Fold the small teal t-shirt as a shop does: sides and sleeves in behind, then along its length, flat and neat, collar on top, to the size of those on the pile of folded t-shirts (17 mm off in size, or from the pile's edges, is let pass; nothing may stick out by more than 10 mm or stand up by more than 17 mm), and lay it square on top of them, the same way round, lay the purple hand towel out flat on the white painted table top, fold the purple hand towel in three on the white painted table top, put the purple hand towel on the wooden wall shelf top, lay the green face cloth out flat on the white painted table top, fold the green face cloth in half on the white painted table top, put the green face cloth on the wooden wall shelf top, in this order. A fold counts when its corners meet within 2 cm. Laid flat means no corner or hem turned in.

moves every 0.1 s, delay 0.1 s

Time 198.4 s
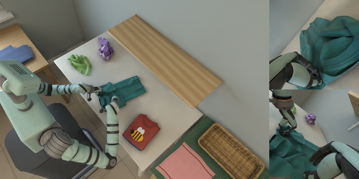C559 R465791390501599514508486599023t513522605i518556605m504557606e461775293 L432816421500600500418500443000t512467606i518453606m503457606e341793419

Lt501489496i499508497m500503498
Lt503473489i498519493m501508495
Lt505461480i497526487m501512492
L499501500t506462478i497524487m501512493
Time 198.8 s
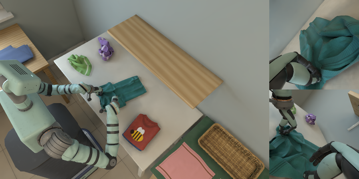C559 R465791390501599514508486599023t513522605i518556605m504557606e461775293 L431816421500600500418500443000t511458603i518460604m504461604e341793419

hold
hold
Lt506469480
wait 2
L498496499501500499500
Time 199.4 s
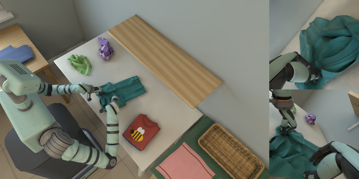C559 R465791390501599514508486599023t513522605i518556605m504557606e461775293 L431816421500600500418500443000t512456603i518461605m504461604e341793419

L498494499502501497500
L497490499502501496500
L495487498503501495500
L493486497504502493500
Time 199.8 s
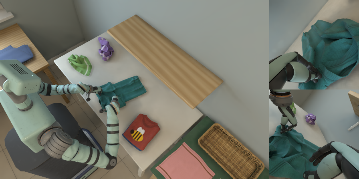C559 R465791390501599514508486599023t513522605i518556605m504557606e461775293 L431812421505600504417507444000t512456603i518461605m504461605e339793419

L492486497504503492500t506469480
L491486497505503493500
L490488497505503493500t501505502i500498501m500498501
L491491497503503494500t501507502
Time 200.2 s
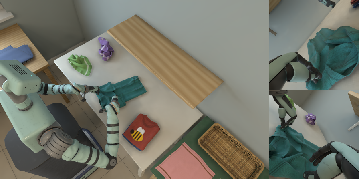C559 R465791390501599514508486599023t513522605i518556605m504557606e461775293 L427807420517598511416520449000t512457603i518460605m504461605e332793421

L493493498502502496500t501506501
L496496498
Lt500505500i499500500m499498501
Li500499500m499497501
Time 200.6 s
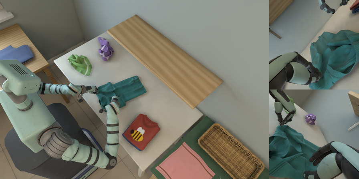C559 R465791390501599514508486599023t513522605i518556605m504557606e461775293 L426805419521597512416524451000t512460603i519458606m504461605e329793422

Lt500502500i500501500m499498501
Lt500502500
Li501499500m499497501
Lt500503500
Lt500501499i501500500m499498501
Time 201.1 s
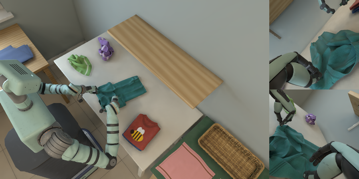C559 R465791390501599514508486599023t513522605i518556605m504557606e461775293 L426805419520597512416524451000t511460602i519459605m503460604e329793422

R498499500500501500500t500498500i500503500m500502500 L499498500m499498501
R496499500499504500500t500492500i500509500m500508500 L498498502500501500500t499508501i501495501m499492502
R492499502499507500500t500490500i500511500m500510500 L498497504t499520503i501484503m499480504
R487499504499511501500 L497496506500502501500t499528502i500476502m499476502
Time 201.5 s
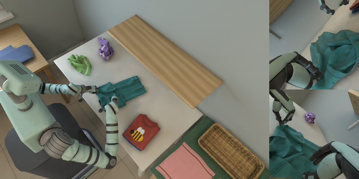C559 R463791391502599513514487598035t513516605i518564605m503563606e460776294 L426805420521597512416524452002t511467603i521453606m501452606e329792423

R484501504498515501500t500495500 L496495507499503502500i500479500m500481500
R483502504497517500500 L495495508499503502500t501513499i499488498m501490498e498494513
R482503504497517500500 L495495508499503502500t501505500i498495499
R482504504498517501500 L496494509499503502500t501501500i498499499m501499499
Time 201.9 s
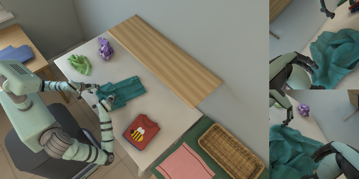C559 R456792393503600509537491592044t513511605i518568605m504567606e455782300 L424803424518598510413520455042t511488603i520434606m502434606e328790427

R482505504498518501500 L496494509499503502500
R482506503498518501500 L496494508499503502500m501500500
R482507502497518501500 L496494508499503501500t501499501
R480509502497517501500 L495493508499504501500i499501500
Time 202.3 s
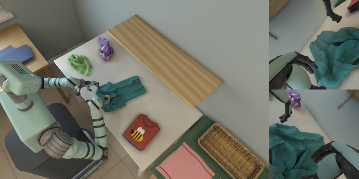C559 R449796394503600505561495579044t513511605i518568605m504567606e444789309 L422801427516598507410517459042t511488604i518434606m503434606e327787432

R480511502497517502500 L495492509500504502500
R483514502497518502500e474508514 L496493508500504502500t501499500
R488516500498516502500e486504509 L496494506499504501500
R493518499499510501500e497501500 L497495504499504501500
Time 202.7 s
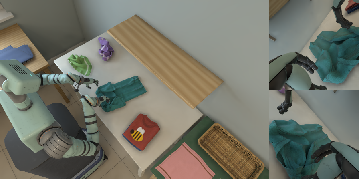C559 R442802395500600500580500560044t513511605i518568605m504567606e433793315 L420799431514599505408515465040t512487604i517435606m503434606e325784437

R497519498 L497496503500504501500
R500517498 L498496501
R500513498 L499497500500501500500
R499506499 L499498500
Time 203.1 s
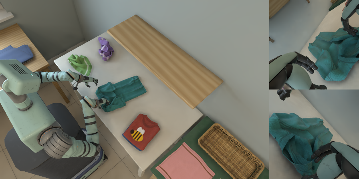C559 R441810394500600500582500558044t513511605i518568605m504567606e434793312 L420798432513599505406514469040t513487604i517435606m503434606e324782439

hold
R500499499
hold
hold
hold
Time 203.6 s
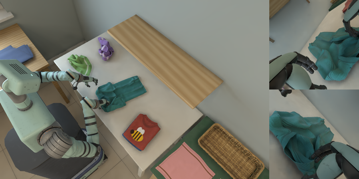C559 R441811394500600500582500558044t513511605i518568605m504567606e434793312 L419798432513599504406514469040t513487604i517435606m503434606e323782439

R500498499 L500499498
R501498499
hold
L500498499
hold
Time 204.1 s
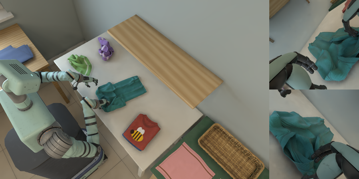C559 R441811394500600500582500558044t513511605i518568605m504567606e434793311 L420798432513599504406514469040t513487604i517435606m503434606e324782439

hold
Rt500506500i500495500m500494500
R499499499
Rt500506500i500495500m500494500
Rt500505500i500495500m500494500
Rt500505500i500495500m500494500
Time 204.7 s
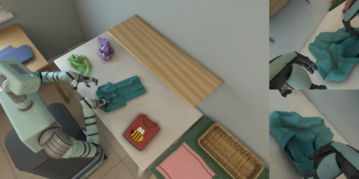C559 R441811394500600500582500558033t513517605i518563605m504561606e434793311 L420798432513599504406514469040t513487604i517435606m503434606e324782439

Rt500505500i500495500m500494500
Rt500505500i500495500m500494500
Rt500505500i500495500m500494500
Rt500505500i500495500m500494500
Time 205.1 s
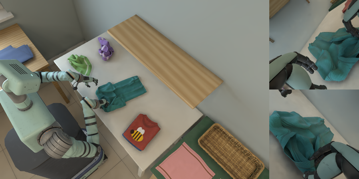C559 R441811394500600500582500558020t513522605i517556605m504554606e434793311 L420798432513599504406514469040t513487604i517435606m503434606e324782439

Rt500506500i500495500m500494500
Rt500506500i500495500m500494500
Rt500506500i500495500m500494500
Rt500506499i500495500m500494499
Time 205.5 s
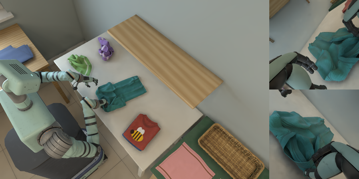C559 R441811394500600500582500558007t513529605i517551605m504546606e434793311 L420798432513599504406514469040t513487604i517435606m503434606e324782439

Rt500506499i500494500m500494499
Rt500506500i500494500m500494500
Ri500494500m500495500
Ri500493498
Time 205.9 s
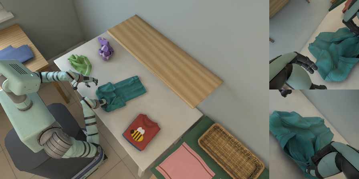C559 R441811394500600500582500558000t513531606i518546606m503542607e434793311 L420798432513599504406514469040t513487604i517435606m503434606e324782439

Rt500511497i500492498m500494497
Rt502527489i498484493m501490494
Rt505539480i497477488m502486491
R499499499t505542475i496474485m502484490
